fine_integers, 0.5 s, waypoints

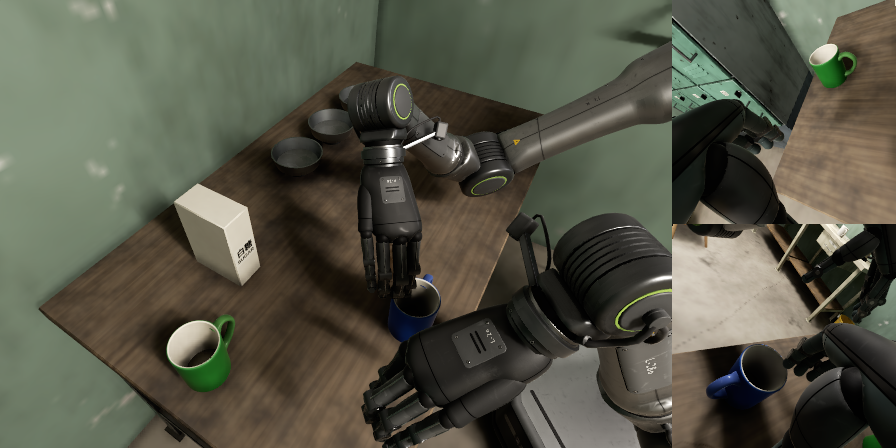R 667 -185 131, 1 1 -100, 9 100 1, 108, tips 18 -7 148, 25 118 149, 5 119 149, -15 119 145, -33 119 124. L 708 45 180, 0 0 -100, -100 0 0, 114, tips 18 13 147, 25 -124 148, 5 -124 149, -15 -125 145, -33 -123 122. Camera 858 194 657, -16 -66 -73, -97 23 0
66745,-18502,13126,1401,31278,132,10796,1768,-734,14786,2499,11812,14880,476,11871,14908,-1487,11920,14473,-3341,11932,12442,70759,4549,18016,-22216,22208,41,11420,1790,1259,14701,2510,-12408,14843,476,-12449,14910,-1495,-12530,14465,-3343,-12295,12239

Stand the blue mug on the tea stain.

64114,-12331,12508,1921,30394,1244,10813,1787,-714,14721,2498,11826,14853,474,11827,14908,-1491,11901,14475,-3344,11994,12440,70724,4591,18035,-22215,22208,13,11420,1790,1259,14701,2510,-12408,14843,476,-12449,14910,-1495,-12530,14465,-3343,-12295,12239
